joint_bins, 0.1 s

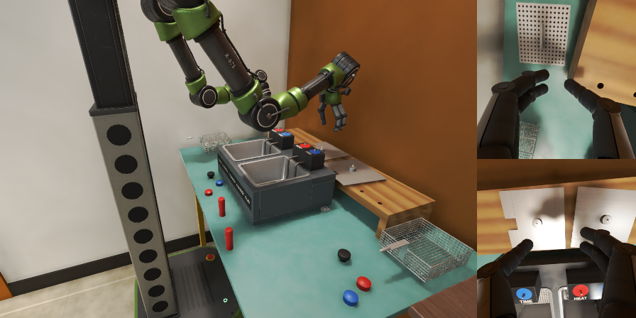R joints -6 26 88 38 -98 103, 643 -95 1008, 16 -1 -99, 1 -100 2, 68, tips 0 -43 146, 12 42 147, -12 42 147. L joints 19 17 86 37 -99 81, 588 334 906, 16 10 -98, 13 -99 -8, 22, tips 0 20 146, 12 -19 147, -12 -19 146. Torso joints 702. Base. Camera -28 -873 1321, 30 85 -43, 94 -35 -3

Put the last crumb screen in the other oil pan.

128 128 128 128 128 128 138 128 128 128 128 128 128 128 128 128 130 138 104 128 139 118 43 128 128 128 128 128 128 128 128 128 128 128 128 128
